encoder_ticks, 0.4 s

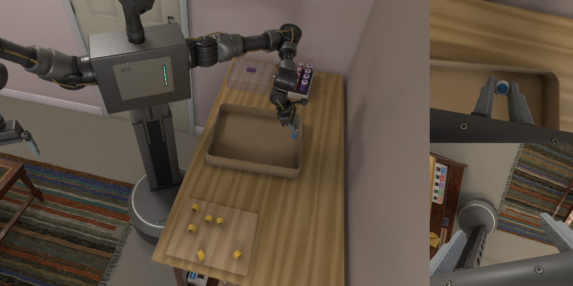R joints -18 139 29 107 -75 44 134, 431 -426 471, 0 0 -100, 0 -100 0, 110. L joints 98 97 -112 129 -77 -39 -5, 321 611 165, 29 40 -87, 81 -58 0, 20. Torso joints 858. Base. Camera 1153 -28 1194, -63 19 -75, 29 96 1
1847,3630,2373,3269,1193,2549,3568,110,3164,3150,774,3519,1172,1603,1990,20,858,0,0,2048

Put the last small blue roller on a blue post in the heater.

1845,3631,2370,3264,1193,2549,3563,110,3008,3319,888,3503,1254,1610,1934,14,857,0,0,2048
